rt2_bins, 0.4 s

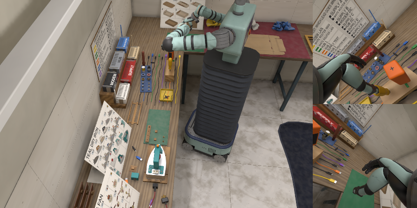R 398 -231 268, 0 0 -100, 100 3 0, 50, tips 12 8 105, 20 70 105, 6 71 105. L 429 63 259, 0 0 -100, -93 -37 0, 66, tips 13 0 105, 20 -78 105, 5 -78 105. Base. Camera -217 1617 1487, 30 -61 -74, -90 -43 -1

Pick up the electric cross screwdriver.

0 128 128 128 128 128 128 96 128 128 128 128 128 128 128 128 128 128 128 128 128 128 128 46 128 128 128 128 128 128 128 128 128 131 95 124
